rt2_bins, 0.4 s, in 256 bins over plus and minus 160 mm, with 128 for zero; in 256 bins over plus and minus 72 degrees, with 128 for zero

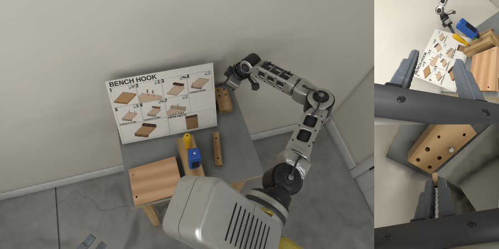R 428 -563 118, 37 7 -92, -20 98 0, 6. L 382 218 322, 0 -100 0, -35 0 -94, 52. Base. Camera 120 143 1253, 26 -36 -90, -81 -58 0

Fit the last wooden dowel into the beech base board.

0 84 169 149 124 146 128 255 128 128 128 128 128 128 134 128 128 128
